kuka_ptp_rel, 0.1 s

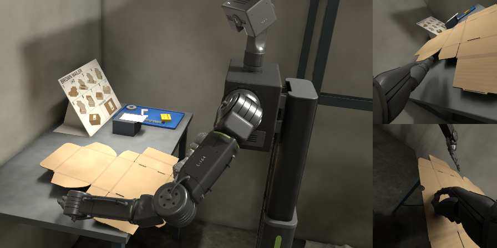R joints -29 31 -27 129 20 -44 -13, 265 -82 846, 9 11 -99, 66 74 14, 0, tips 28 65 79, 24 92 102, 4 34 54, -8 31 50, -19 32 45. L joints 31 44 -40 71 102 -49 -63, 548 248 880, 7 -25 -97, -58 78 -24, 24, tips 46 -87 62, 22 -118 84, 3 -129 86, -15 -122 82, -33 -104 71. Torso joints 830. Base. Camera 82 1271 1699, 12 -91 -39, -98 -16 7

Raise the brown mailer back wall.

R: PTP_REL {A1 0.13, A2 0.04, A3 -0.18, A4 -0.82, A5 0.19, A6 0.75, A7 -0.21}
L: PTP_REL {A1 1.21, A2 -2.37, A3 -0.09, A4 -2.67, A5 0.69, A6 -1.37, A7 -2.34}
L: GRIP(23.4)
